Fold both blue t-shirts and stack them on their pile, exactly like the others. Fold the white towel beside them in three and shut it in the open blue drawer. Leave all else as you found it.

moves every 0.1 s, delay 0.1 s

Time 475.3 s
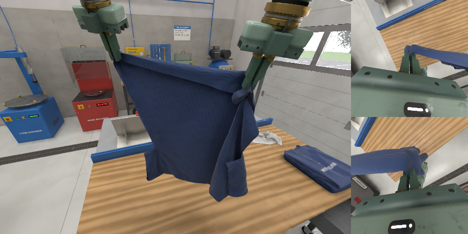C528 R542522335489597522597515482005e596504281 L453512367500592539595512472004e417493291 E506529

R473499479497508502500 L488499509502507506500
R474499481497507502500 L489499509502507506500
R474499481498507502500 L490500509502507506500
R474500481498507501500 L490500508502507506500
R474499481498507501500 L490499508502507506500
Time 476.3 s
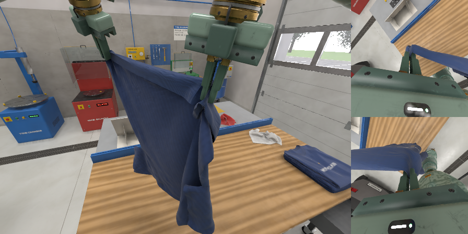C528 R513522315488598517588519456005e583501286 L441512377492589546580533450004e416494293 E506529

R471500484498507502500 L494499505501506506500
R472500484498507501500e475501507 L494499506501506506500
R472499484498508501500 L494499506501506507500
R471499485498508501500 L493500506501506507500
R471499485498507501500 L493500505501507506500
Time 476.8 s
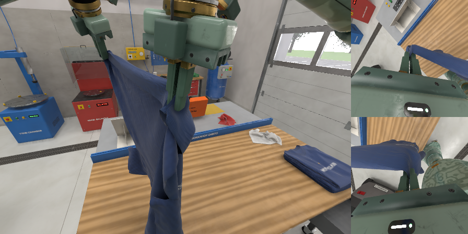C528 R497522307487598515580519444005e570501289 L438512380487587548569543442004e418494293 E506529

R470499485498507502500 L494499504501507507500
R469499487498507502500 L495499502501506507500
R469500488498507501500 L496499502500505507500
R469500488498507501500 L496499502500506507500
R469499488499507501500 L496499502500506507500
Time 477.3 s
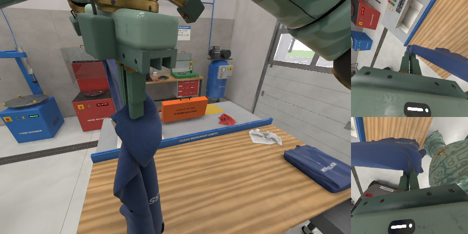C528 R481523300487598513572518433005e555500289 L435512382482585550556551435004e418494294 E506529

R469499488499507501500 L496499502500506507500
R469499487498508501500 L496499502500506508500
R471499488498507501500 L497500502500506507500
R482500493499504501500 L498499501500503504500
L499499500
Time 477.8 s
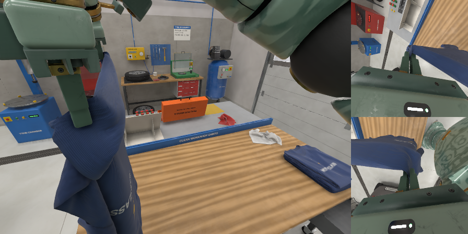C528 R465523294488599511563516424005e538499285 L433512384477582552542557429004e419494294 E506529

hold
hold
R501499499
hold
R500499498
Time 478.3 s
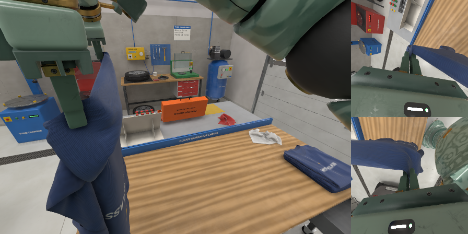C528 R464523294487598511563517424005e537499285 L433512384477582552542557429004e419494294 E506529

hold
R501499499
hold
hold
hold
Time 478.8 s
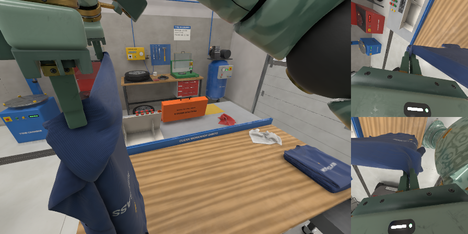C528 R464522294487599511563517424005e537499285 L433512384477582552542557429004e419494294 E506529

hold
hold
E500501
E506514
E517540
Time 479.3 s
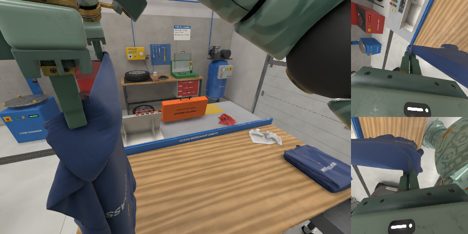C529 R464522294487599511563517424005e537499285 L433512384477582552542557429004e419494294 E506529

E528566
E533576
E527563
hold
hold
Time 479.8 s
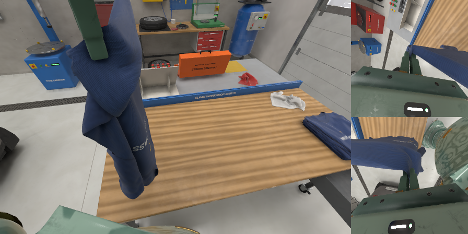C547 R473516301489599513552517416005e544493282 L454506394484582555532557424004e428488307 E513547

hold
hold
hold
hold
hold
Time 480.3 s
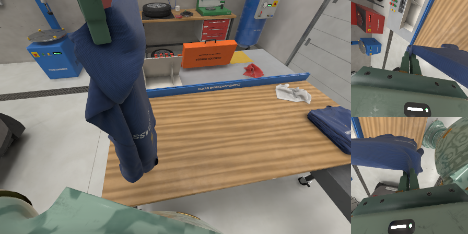C549 R474516302489599513550517415005e545492282 L457505396485582555531557424004e429487309 E514549

hold
hold
hold
hold
hold
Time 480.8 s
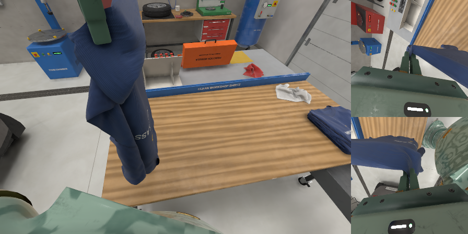C549 R474516302489599513550517415005e545492282 L457505396485582555531557424004e429487309 E514549

hold
hold
hold
hold
hold
